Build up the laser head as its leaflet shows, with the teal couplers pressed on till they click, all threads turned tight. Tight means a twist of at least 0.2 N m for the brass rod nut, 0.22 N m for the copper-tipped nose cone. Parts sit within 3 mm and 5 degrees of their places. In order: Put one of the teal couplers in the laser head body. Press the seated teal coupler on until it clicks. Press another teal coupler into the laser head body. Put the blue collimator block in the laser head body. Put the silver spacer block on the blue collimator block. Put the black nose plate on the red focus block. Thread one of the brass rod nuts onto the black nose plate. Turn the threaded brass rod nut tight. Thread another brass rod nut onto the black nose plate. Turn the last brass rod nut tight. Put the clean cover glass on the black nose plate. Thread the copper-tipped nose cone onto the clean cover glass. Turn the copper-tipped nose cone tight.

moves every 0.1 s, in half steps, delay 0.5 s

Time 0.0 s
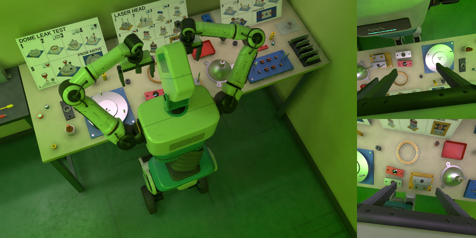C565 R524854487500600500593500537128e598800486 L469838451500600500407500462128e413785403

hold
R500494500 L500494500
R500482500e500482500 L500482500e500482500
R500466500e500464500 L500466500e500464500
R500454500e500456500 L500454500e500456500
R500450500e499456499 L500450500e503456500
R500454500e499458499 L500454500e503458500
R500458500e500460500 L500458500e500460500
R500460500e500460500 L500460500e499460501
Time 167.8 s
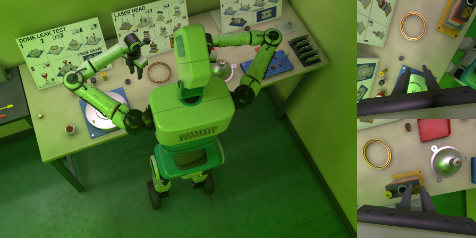C565 R546880489500600500598500482025e621810492 L464871478500600500580500440039e405817433

R500502500500608500500
R500502500500608500500
R499502501500608500500e496488498
R499500501500608500500
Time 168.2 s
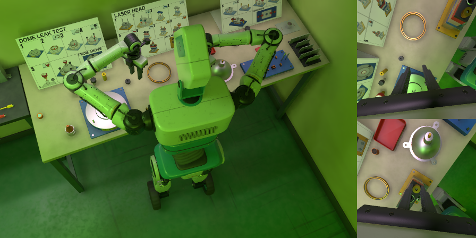C565 R546880489500600500555500417025e621807491 L464871478500600500580500440039e405817433

R499500501500608500500
R501500501500608500500e499486496
R501500501500608500500
R500500503500608500500
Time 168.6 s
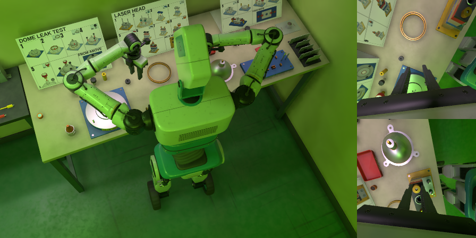C565 R546881489500600500477500403025e621805491 L464871478500600500580500440039e405817433

R499500501500608500500
R499500501500608500500e497484497
R501500501500606500500
R501500501501606499500
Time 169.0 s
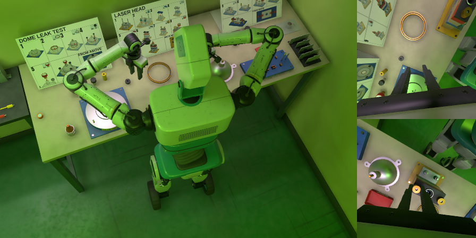C565 R546881489500600500414500450025e621803490 L464871478500600500580500440039e405817433

R501500501501608499500
R501500501500606500510e496484496
R501500501500590500500
R501500501500568500500
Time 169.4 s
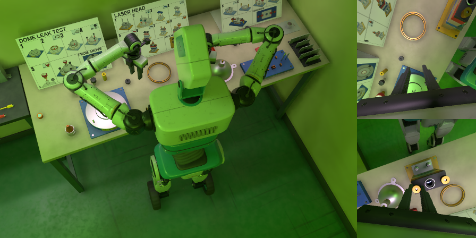C565 R546881489500600500404500528025e620800489 L464871478500600500580500440039e405817433

R500500500500536500500
R500500500500506500500
R500500500500474500500
R500500500500446500500
